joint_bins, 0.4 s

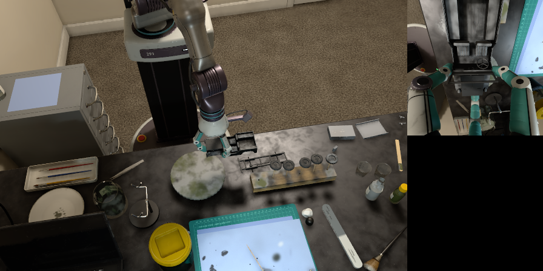R joints -17 49 96 29 47, 463 125 135, 9 3 -100, 86 -50 6, 58, tips 0 -43 123, 29 17 123, -27 15 122. Torso joints 648. Camera 987 64 911, -59 3 -81, 14 99 -6

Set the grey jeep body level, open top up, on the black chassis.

95 149 100 136 160 93 128 128 128 128 127 128 128 128 128 128
